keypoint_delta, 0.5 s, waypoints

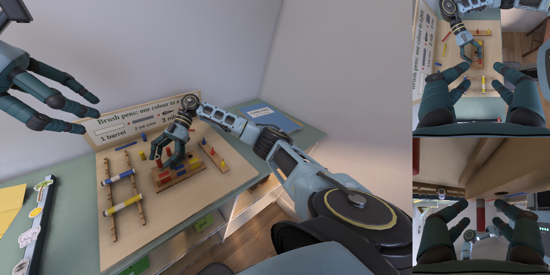R -145 374 301, -41 51 -76, 88 -1 -48, 43, tips 19 -30 131, 19 30 131, -19 29 131, -19 -29 131. L -217 133 217, 49 82 29, 51 0 -86, 39, tips 19 28 131, 19 -28 131, -19 -28 131, -19 28 131. Base. Camera 469, 0 67 75, 100 0 0

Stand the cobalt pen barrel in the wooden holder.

R510451535490495502502521510t500500500i500500500m500500500r500500500 L500500500t500500500i500500500m500500500r500500500 B500500500
